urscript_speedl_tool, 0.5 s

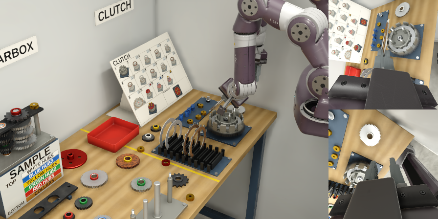R 368 841 1735, 0 100 0, 99 0 13, 30. L 230 801 1489, -12 61 78, 65 65 -40, 3. Base. Camera 1019, 0 50 87, 100 0 0

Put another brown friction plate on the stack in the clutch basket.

speedl(in_tool([0.000, 0.000, 0.000, 0.00, 0.00, 0.00]), a=5) # right
rq_move(174) # right
speedl(in_tool([0.042, 0.048, 0.066, 0.54, -0.14, 0.45]), a=5) # left
rq_move(254) # left
set_base([0.000, 0.000, 0.000])
